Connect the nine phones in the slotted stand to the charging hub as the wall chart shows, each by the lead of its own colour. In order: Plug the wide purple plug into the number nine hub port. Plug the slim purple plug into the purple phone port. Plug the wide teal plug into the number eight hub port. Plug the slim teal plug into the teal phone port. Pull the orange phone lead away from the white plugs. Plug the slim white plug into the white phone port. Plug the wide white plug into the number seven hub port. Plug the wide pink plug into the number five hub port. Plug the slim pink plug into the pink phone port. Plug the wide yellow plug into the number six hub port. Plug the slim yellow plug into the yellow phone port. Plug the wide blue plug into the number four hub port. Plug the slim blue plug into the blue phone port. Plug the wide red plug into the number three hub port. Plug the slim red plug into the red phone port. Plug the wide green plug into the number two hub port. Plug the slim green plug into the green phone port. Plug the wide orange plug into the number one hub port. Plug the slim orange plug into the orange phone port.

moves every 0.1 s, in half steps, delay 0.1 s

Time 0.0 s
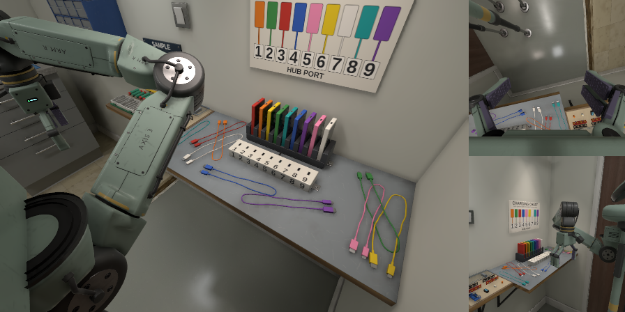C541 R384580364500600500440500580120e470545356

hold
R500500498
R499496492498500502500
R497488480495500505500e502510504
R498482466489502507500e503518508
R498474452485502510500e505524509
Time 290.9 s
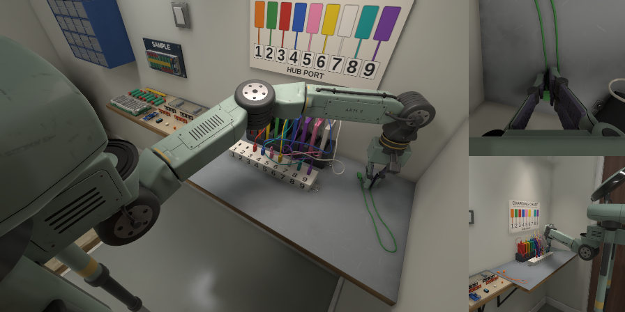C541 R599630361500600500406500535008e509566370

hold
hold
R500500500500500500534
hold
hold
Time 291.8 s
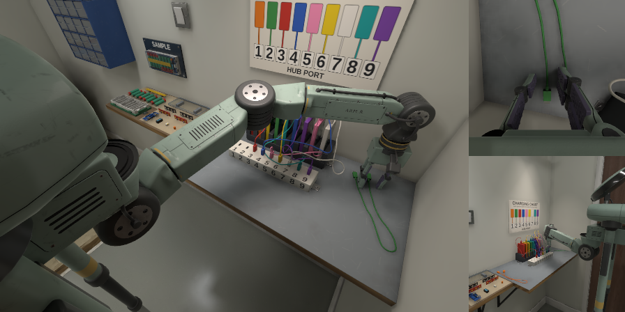C541 R599630361500600500406500534041e509566370

hold
R500502500500500500480
R500500500
R503498508
R508498517
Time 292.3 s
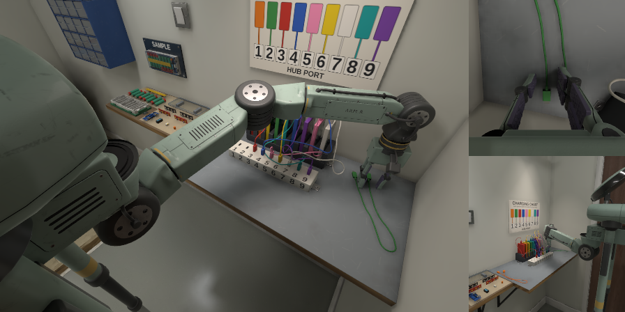C541 R599630361500600500406500535031e509566370

R509498525
R509498525
R506498519
R503500508
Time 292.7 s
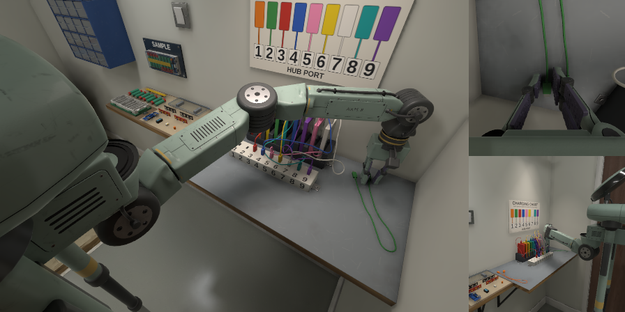C541 R601629366500600500406500534022e510568368

R500502502
hold
R500500500500500500492
hold
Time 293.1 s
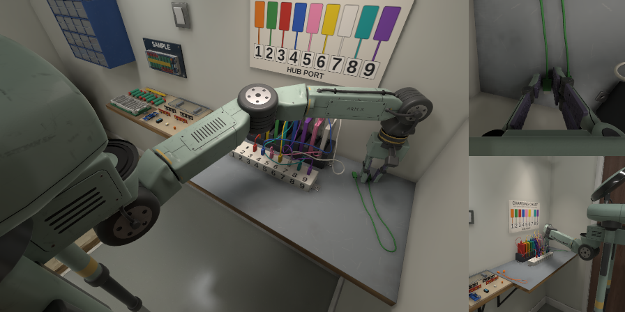C541 R601630367500600500406500535022e510568369

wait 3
R500500500500500500497
hold
hold
R498480496498496500500
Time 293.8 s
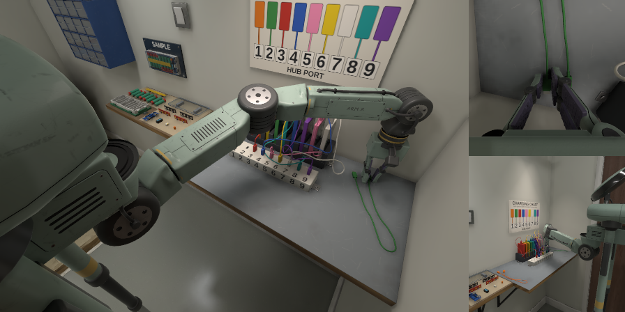C541 R601629367500600500406500534015e510568369

R495454491496490502500
R485430476492478503500e488464500
R470422457486466504500e477450509
R449430444482460502500
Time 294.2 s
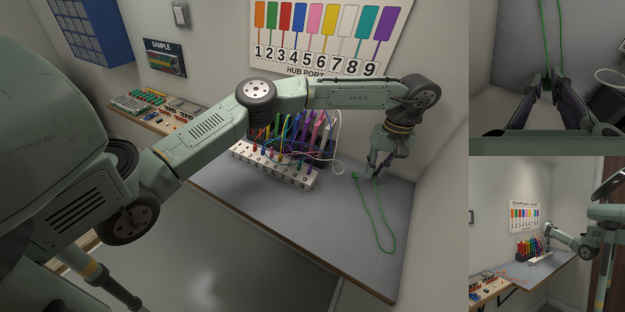C541 R599619363499600496403500523015e510564368

R431442432480456503500
R416454426480454503500
R412464424480454501500e419482559
R410466427480454499500e413488557
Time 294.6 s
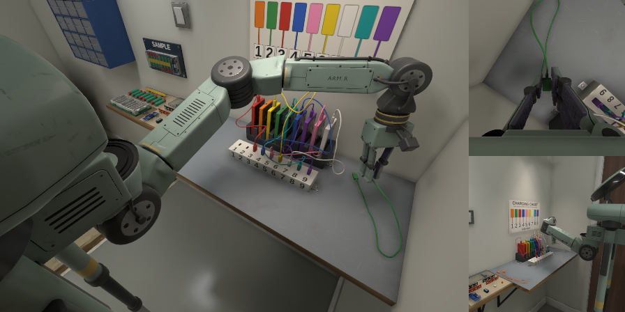C541 R584607348502598483400501491015e497554378

R413466436479454497500e416502553
R426468459481456496500e421514548
R440472485481456494500
R465478523481460494500
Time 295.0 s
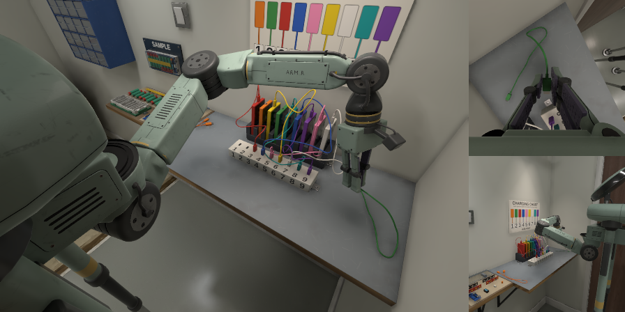C541 R567600337514595473409501459015e478554389

R482488551483464494500
R494508561485464492500
R495532557487464492500e438516520
R491558541489466491500e436512516
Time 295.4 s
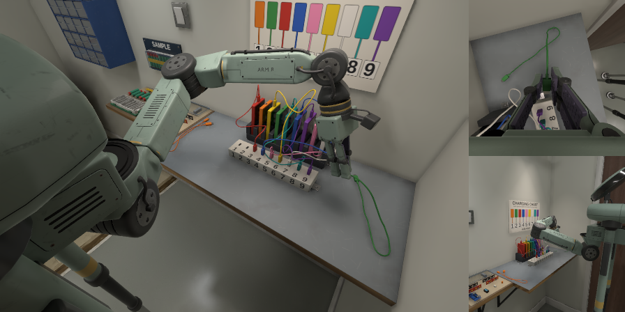C541 R563599347528591468424500435015e463556396

R487578528491468491500e439518516
R484576516495478493500
R483566512497486494500
R483546510
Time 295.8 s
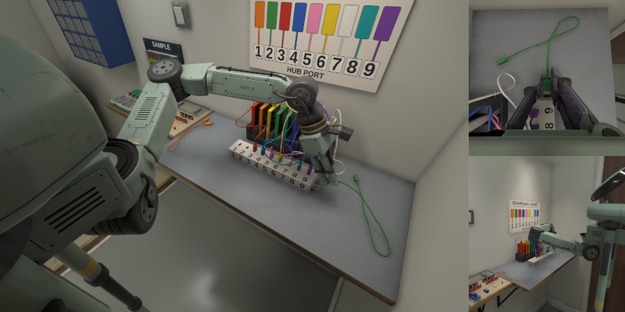C541 R560615353539587470439500421015e451560399

R485528510
R487508510
R487494512
R485484512
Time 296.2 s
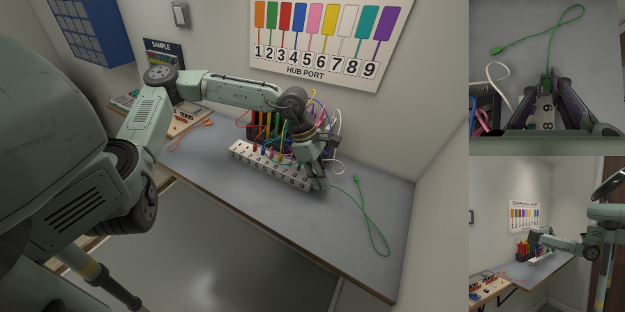C541 R557620355540586470440500420016e447564400

R481482512
R481484512500500502507
R483488512
R491494507
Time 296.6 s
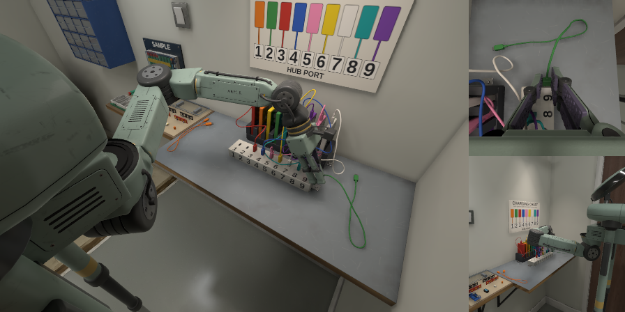C541 R554616358540586470440500420016e443564400

R496498502500500500490
hold
hold
hold
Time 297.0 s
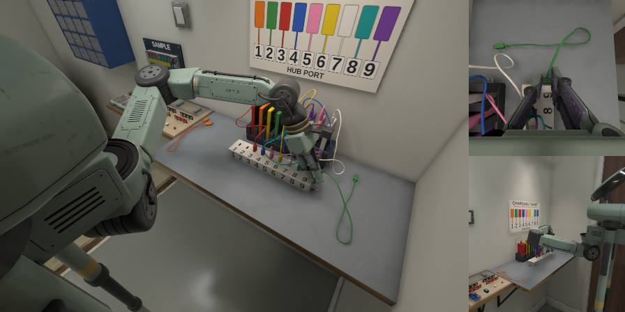C541 R553616358540586470440500420015e441564400

hold
hold
R500476500e499484496
R500452502e497476494
R491438509498500498500e483478494
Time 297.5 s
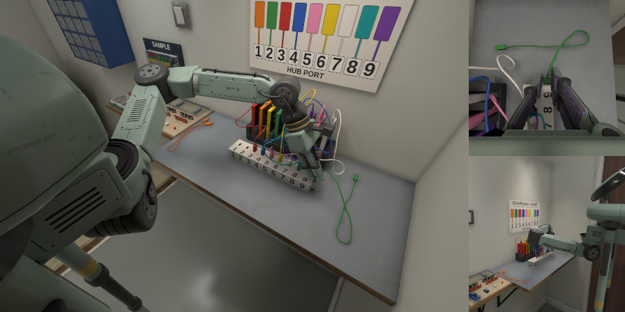C541 R553612358540586470440500420015e441563400

R480440519495500495500
R455454542495500493500
R433472563493500493500
R419486577493500493500
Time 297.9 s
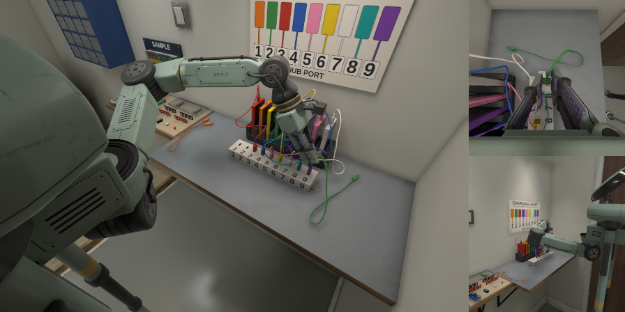C541 R546601365544584468440501420015e434561399

R415492579493500493500e406546488
R412492582495500493500e411540481
R412494582495500493500e416538476
R413494580493500493500
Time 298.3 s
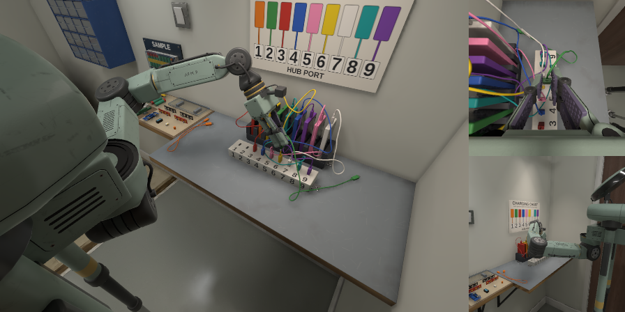C541 R528599382549580464441501420015e413571397

R417496577493502495500
R428508568496502497500
R441524556498500496500
R462544535e474532487
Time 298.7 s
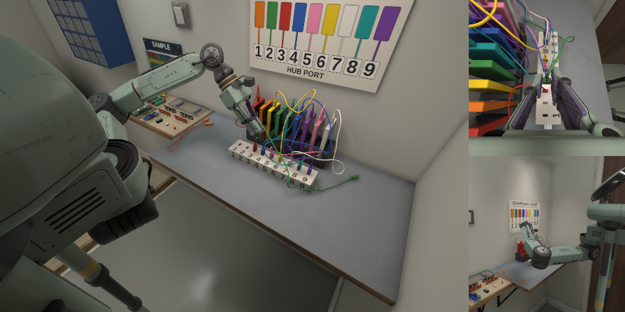C541 R511599397552576461440500420015e400579392

R482556518
R495552507500500500500
R498536502
R498518500
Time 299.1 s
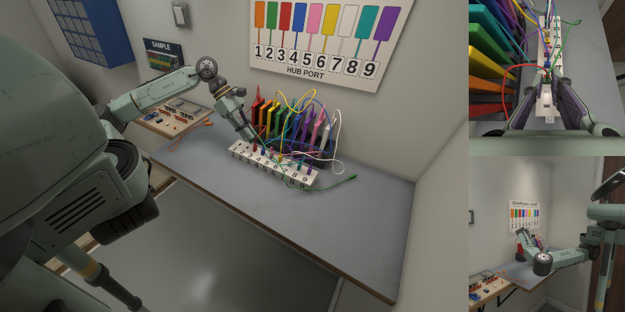C541 R508610401553575460440500420015e395587390

hold
hold
hold
hold
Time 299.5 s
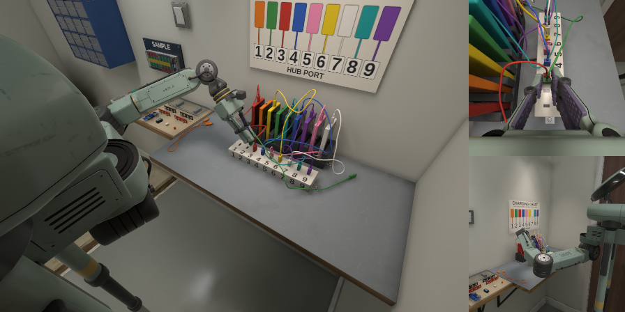C541 R508611401553575461440500420015e395588389

hold
hold
hold
hold
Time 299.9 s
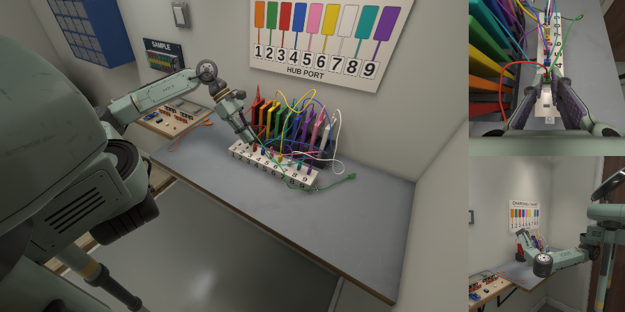C541 R508611401553575461440500420015e395588389

hold
hold
hold
hold
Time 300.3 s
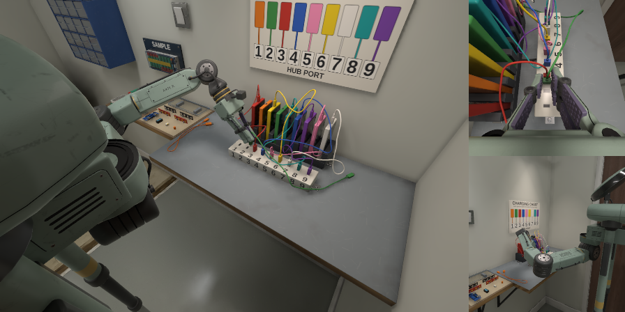C541 R508611401553575461440500420015e395588389

hold
R498500502
R495502505
R491504505
R491504505
R491504505
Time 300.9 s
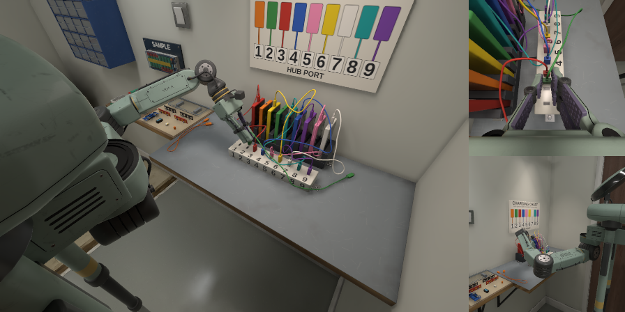C541 R506611402553575461440500420015e395589389

R493506505
R495506505
R495508505
R496508502
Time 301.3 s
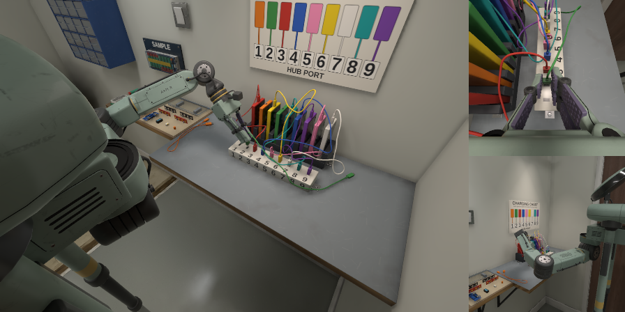C541 R505613403553575461440500420015e394589388

R498510502e500498500
R500510500
R500510500
R500510500
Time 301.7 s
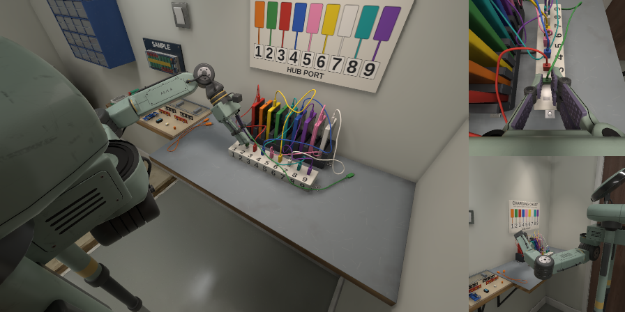C541 R504615403553575461440500420015e393590388

R500512500
R500514500
R500518500
R500520500
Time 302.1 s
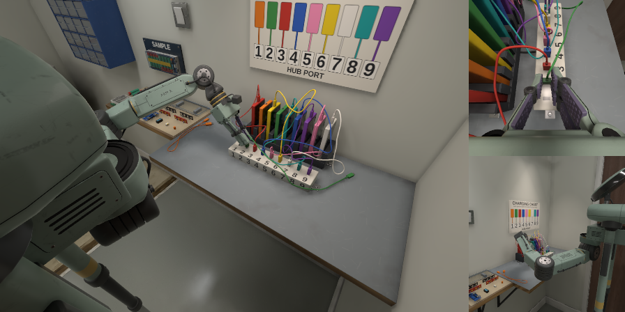C541 R504616403554574461440501420015e393591388

R500520500
hold
hold
R500506500
R500502500500500502510
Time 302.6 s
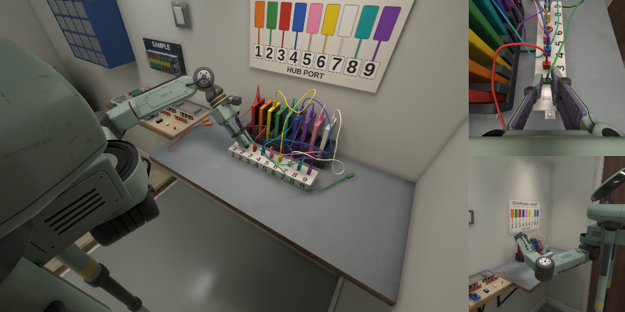C541 R504617403554574460441500420015e393592388

R500502500500500502509
hold
hold
R498496502
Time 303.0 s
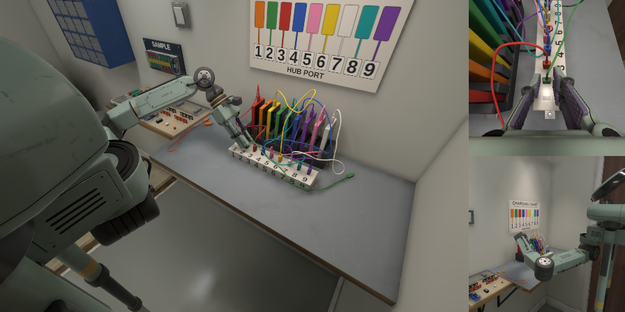C541 R504617403553575460441500420024e393592388

R485484512
R471470522
R463458527505500507500
R465452525510502515500
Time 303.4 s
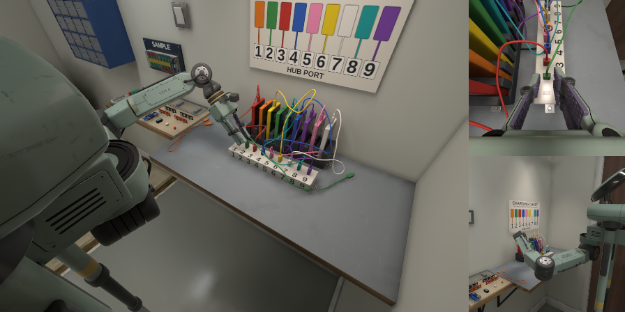C541 R501614406553575461441500420024e392590387

R473446513517504522500e509420505
R479450497519506524500e508416501
R485458464514514518500e506436497
R491466433510524513500
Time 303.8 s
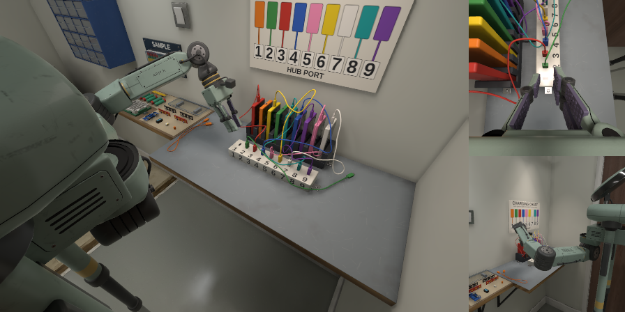C541 R495603408541585468439500421024e393576388

R498470404507534509500
R508472388507540507500
R526476384507542507500e538468517
R545482390509544507500e562460526
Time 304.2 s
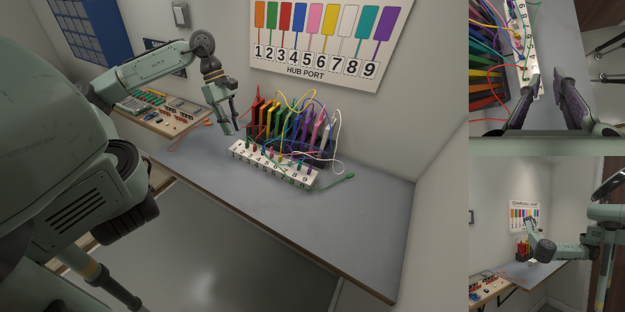C541 R494596389527590467422500437024e395568388

R564490397509546505500e589462535
R579496405508546503500
R590498416506542503500
R597502421508540503500
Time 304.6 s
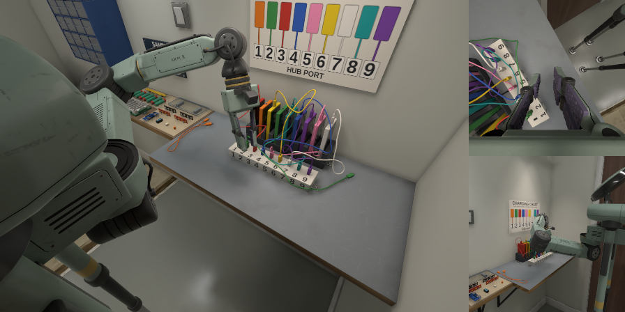C541 R507593368512594467406500466024e413560394

R601504423508540501500e645472514
R601504425508540499500e645474500
R602504427510540499500e646478488
R600504429510538497500e640484476
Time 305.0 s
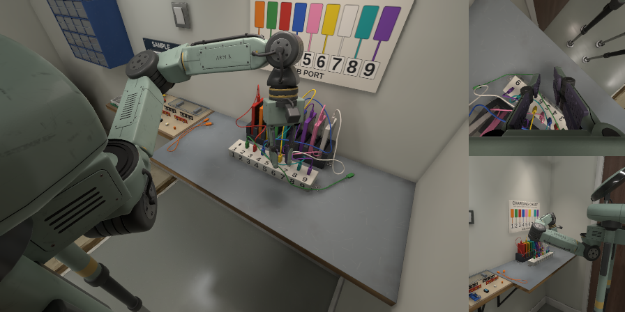C541 R530594349499596472400499499024e452553396

R604504432510540497500e641488464
R607506440510542497500e635494453
R613508466511546495500e624504448
R618508493511550493500e614512443
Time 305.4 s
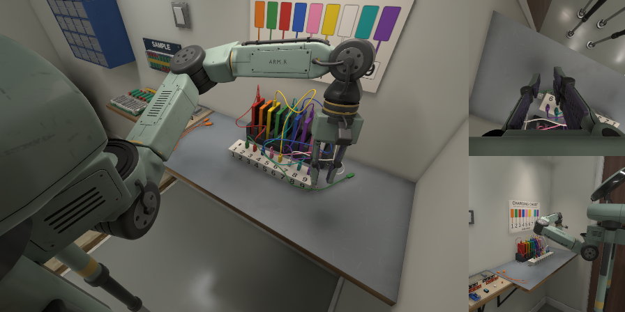C541 R550595336493598480403499526024e475551390

R615510530511550493500e592516448
R607514563511548491526e571518457
R593514585509544491500e550518467
R583518598509542491500e541518473
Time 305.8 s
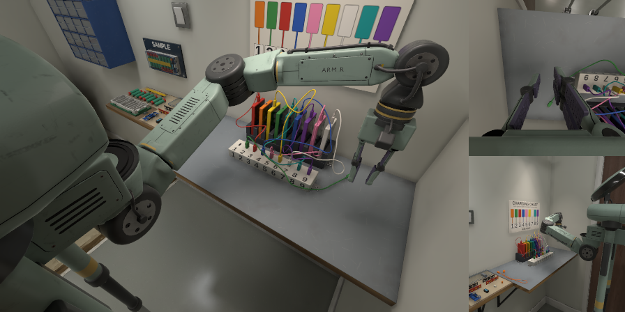C541 R573596340492599490419499559026e496554378

R565526597509538491500e528520482
R550532592509538489500e515522494
R524542580507534491500e496524513
R498552565505528491500e476522533
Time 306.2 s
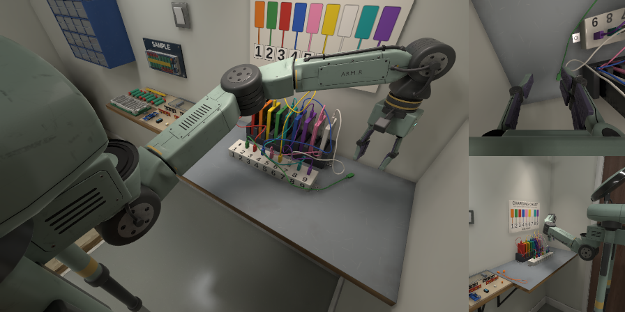C541 R588601359495600497440500580050e503558373

R484562546503520494500
R482564531503514496500
R490552515502508498500
R497538508
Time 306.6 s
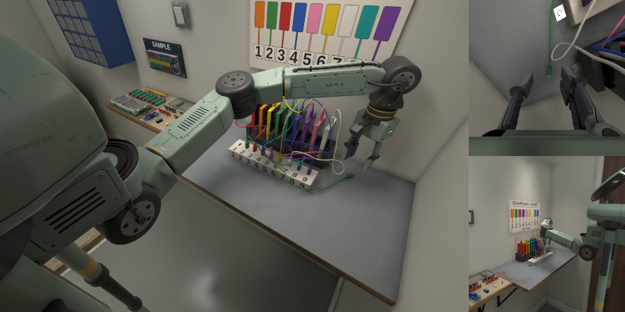C541 R586613369499600500454500589050e498564380

R499518504
hold
R500500500
hold
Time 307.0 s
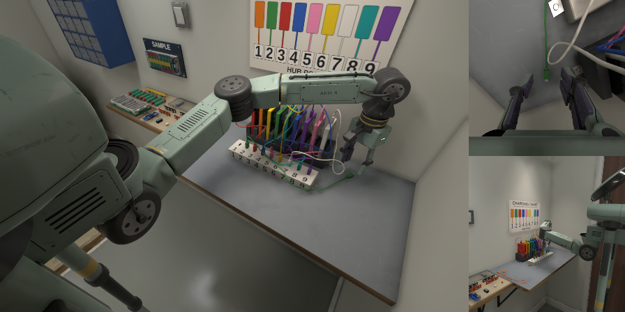C541 R586618370500600500455500590050e497567382

hold
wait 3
R500516500500500500468
R500534498
R500542498
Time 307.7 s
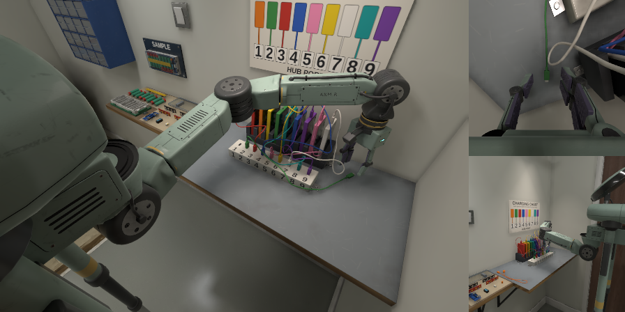C541 R586621370500600500455500589049e497567382

R498538500e499510504
R498534500e497510504
R500524500
R500514500
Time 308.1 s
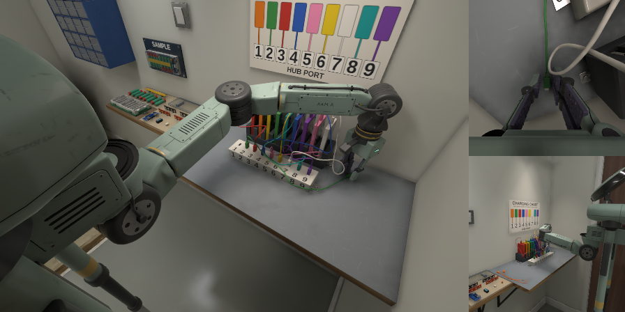C541 R586628370500600500455500589019e496571383

R500506500
hold
hold
R500500500500500500492
hold
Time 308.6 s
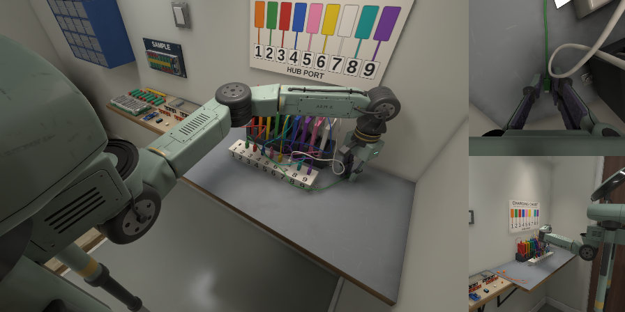C541 R586630370500600500455500589018e496572383

hold
hold
hold
R500500500500500500497
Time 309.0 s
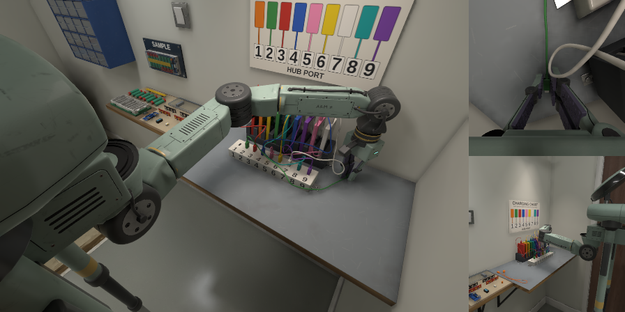C541 R586630370500600500455500589012e496572383

hold
hold
R507486493500498500500
R514472482500498502500
R523462461499496504500
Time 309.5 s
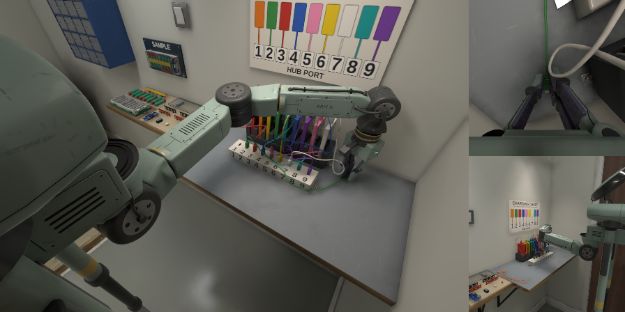C541 R586629369500600500455500589012e497572383

R525460440497494506500
R501460431497492506500e521478475
R469458427497492506500e498472496
R442454423495492509500e479472511
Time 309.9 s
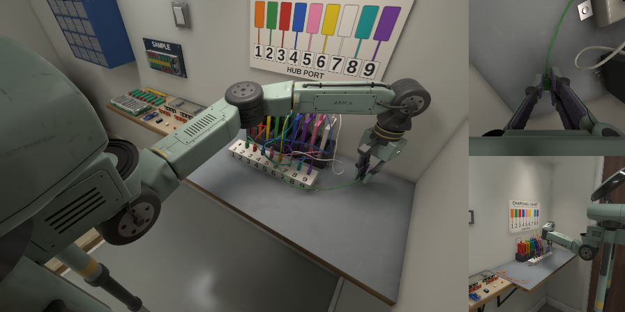C541 R590620358496600498451500587012e503568376

R427452420493492509500e470472518
R416452426493490511500e466474520
R407454437491490511500e465476523
R397456454491490511500e448480533
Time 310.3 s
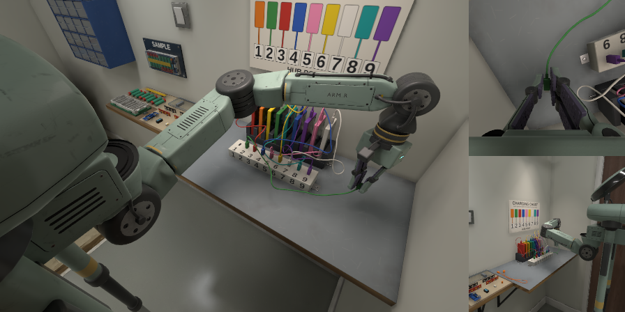C541 R575610342490599494446500584012e498562379

R388458478492488513500e435484541
R384466507492488513500e419490546
R387474530489490511500e407496548
R387480549489490511500e397502547
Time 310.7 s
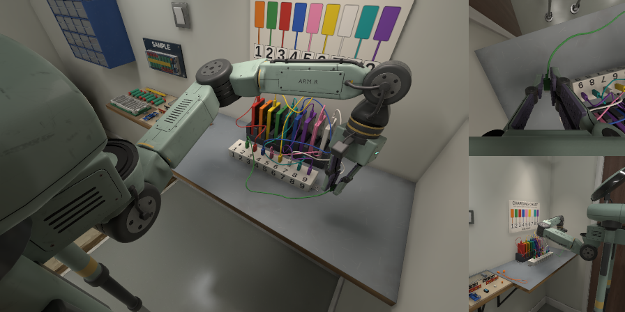C541 R552602337484598488439500579012e484558387

R391482560491490511500e390502542
R396486568493490511500e383480529
R398488571493490511500e382484521
R402492573493492509500e389502516
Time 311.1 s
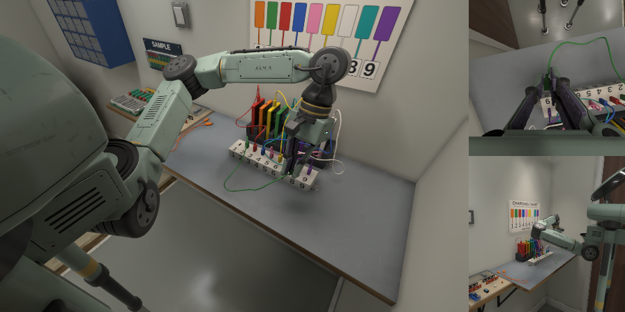C541 R529598349479596481433500574012e461556396

R403494579493492507500e386504508
R407494580495492507500e386484494
R408496582497490504500e390488488
R412498584499492504500e400502486
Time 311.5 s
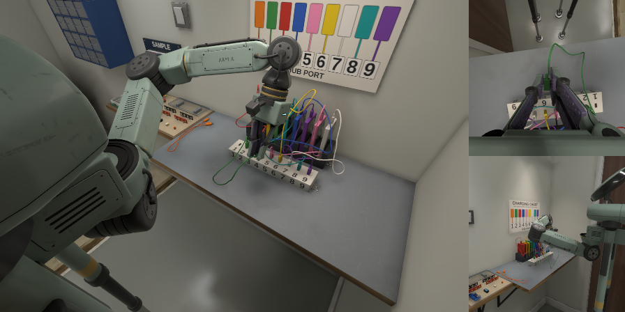C541 R507596367476594475428500569012e431555397

R414502585499492504500e408486475
R427510578497492504500e424484475
R444524566497492504500e450506488
R466552551493492507500e477512497
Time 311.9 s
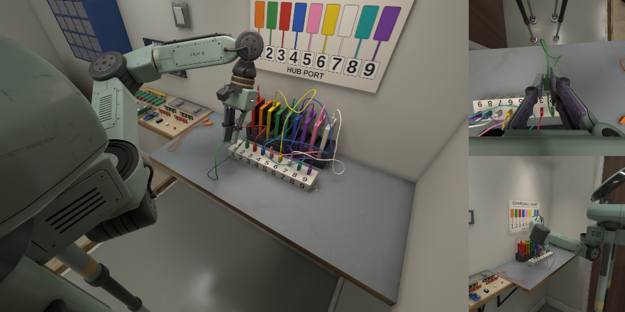C541 R491597382476593471424500565012e417553393

R486576536491492509500e502508504
R503580526491494509500e520520514
R510576519491496509500e527532519
R512558515493498507500e528516513
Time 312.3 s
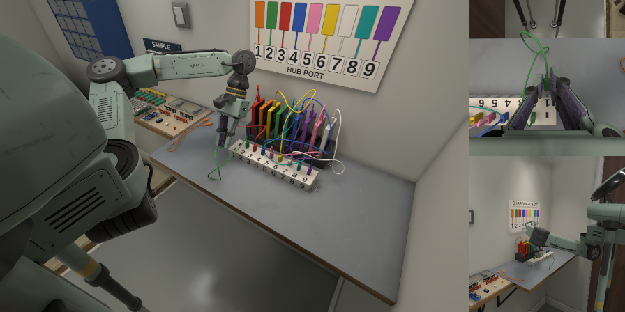C541 R487611391473589464420500560012e416557394

R510538513496500502500e527492505
R510514515498500500500e520486501
R510498515500500500500
R512488515
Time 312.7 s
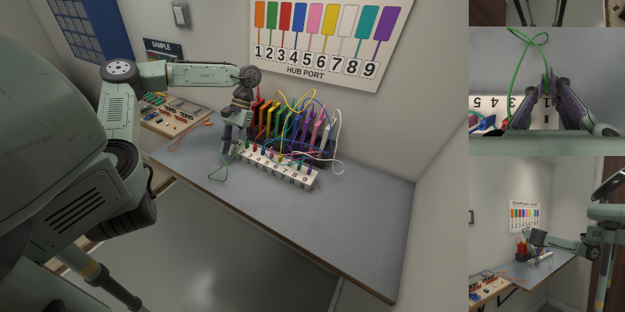C541 R490620394470586459420500560012e421558396

R512484515
R512484517
R512488517502500500507
hold
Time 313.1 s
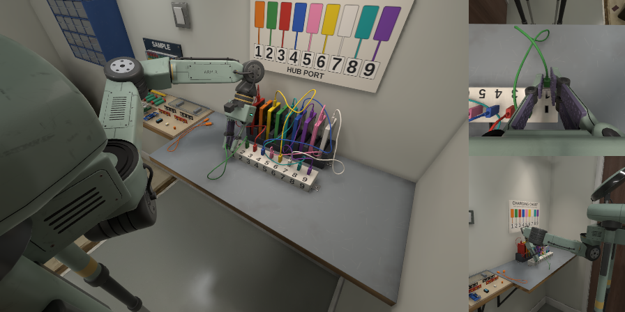C541 R492617397470586459420500560012e424557397

R502498504500500498490
hold
R500500502500500500500
hold
